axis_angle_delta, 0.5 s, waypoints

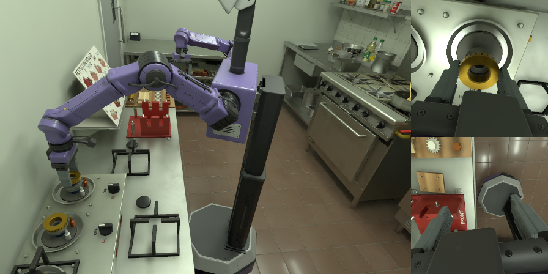R 387 -349 247, 0 0 -100, -87 -50 0, 94. L 537 488 140, 0 -1 -100, 29 -96 1, 60. Base. Camera 8 1049 771, 11 -83 -55, -98 -19 9

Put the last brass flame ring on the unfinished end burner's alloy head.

right position: 0.0 -0.1 0.0
left position: 0.0 -0.2 -1.0; rotation: 0.95 0.32 0.01 0.6; gripper: 5.0
base: 0.0 0.0 0.0
